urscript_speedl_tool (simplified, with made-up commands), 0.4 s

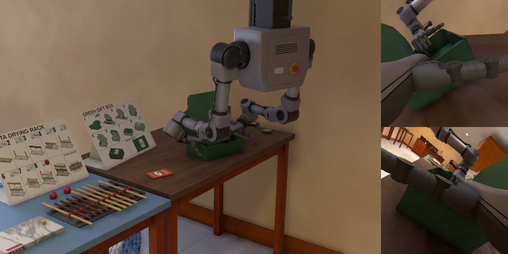R 201 885 2661, -31 92 -24, -72 -39 -58, 9, tips 123 7 35, 20 32 100, 5 32 101, -11 44 115, -27 39 98. L 37 904 2533, 19 98 10, -78 21 -59, 93, tips 115 2 63, 26 -106 124, 5 -107 125, -16 -107 122, -39 -101 104. Base. Camera 1707, 0 28 96, 100 0 0

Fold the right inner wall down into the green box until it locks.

right: speedl(in_tool([0.002, -0.012, 0.032, -0.09, -0.01, -0.01]), a=5)
right: rq_move(239)
right: set_thumb([0.000, 0.000, 0.000])
right: set_index([0.000, 0.013, 0.019])
right: set_middle([0.000, 0.000, 0.000])
right: set_ring([0.000, 0.000, 0.000])
right: set_little([0.000, 0.000, 0.000])
left: speedl(in_tool([0.000, 0.000, 0.000, 0.00, 0.00, 0.00]), a=5)
left: rq_move(47)
left: set_thumb([0.000, 0.000, 0.000])
left: set_index([0.000, 0.000, 0.000])
left: set_middle([0.000, 0.000, 0.000])
left: set_ring([0.000, 0.000, 0.000])
left: set_little([0.000, 0.000, 0.000])
set_base([0.000, 0.000, 0.000])
